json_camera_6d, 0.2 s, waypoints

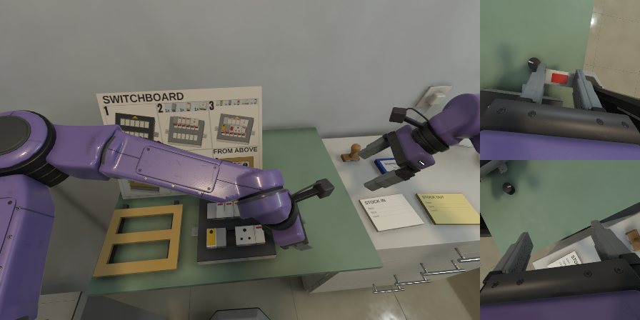R 328 22 535, -49 49 72, 20 -74 64, 94. L 136 162 465, 50 53 68, 9 75 -65, 44. Base. Camera 553, 0 -66 -76
{"right": {"position": [0.328, 0.022, 0.535], "rotation": [-0.850, -0.458, -0.262, 0.203, -0.743, 0.638], "gripper": 0.094}, "left": {"position": [0.136, 0.162, 0.465], "rotation": [0.861, -0.384, -0.332, 0.086, 0.754, -0.651], "gripper": 0.044}, "base": [0.000, 0.000, 0.000]}

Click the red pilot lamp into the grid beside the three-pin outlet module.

{"right": {"position": [0.327, 0.022, 0.535], "rotation": [-0.850, -0.457, -0.261, 0.203, -0.743, 0.638], "gripper": 0.094}, "left": {"position": [0.087, 0.150, 0.457], "rotation": [0.862, -0.384, -0.330, 0.085, 0.753, -0.653], "gripper": 0.034}, "base": [0.000, 0.000, 0.000]}
